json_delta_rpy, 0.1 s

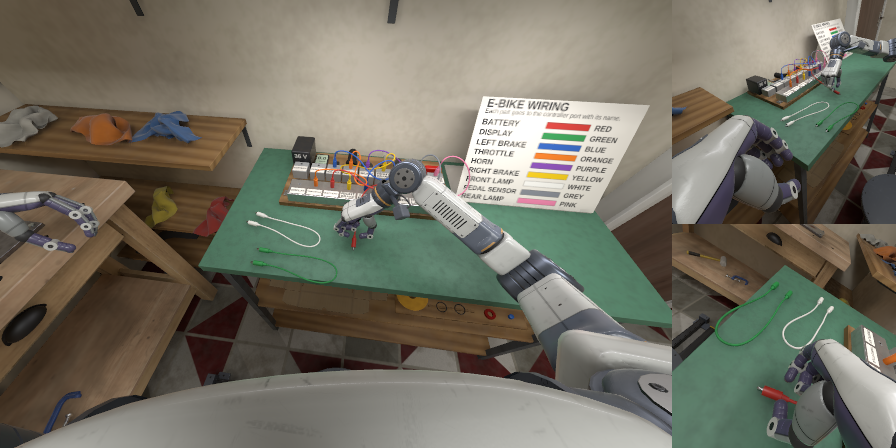R 474 -72 22, -18 3 -98, 17 99 0, 13, tips 17 27 106, 17 67 108, 6 44 74, -10 40 66, -21 39 59. L 390 479 183, -25 -49 -84, -75 64 -15, 24, tips 15 -28 124, 21 -66 125, 4 -66 125, -12 -67 122, -27 -69 109. Base. Camera 125 -4 538, 61 -3 -79, -5 -100 0

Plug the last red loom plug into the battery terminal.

{"right": {"position": {"x": -0.4, "y": 0.4, "z": -4.7}, "rotation": {"roll": 0.1, "pitch": -0.1, "yaw": -0.2}}, "left": {"grip": 0.24}}
